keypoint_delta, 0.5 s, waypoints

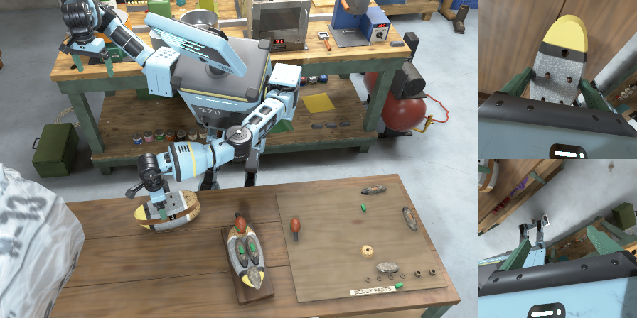R -518 777 1139, 0 100 0, -96 0 27, 110. L -299 1120 799, 1 100 0, -37 0 93, 95. Base. Camera 1221, -1 74 67, 100 1 0

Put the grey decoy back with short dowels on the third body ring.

R500500500 L500531499504499492497499510
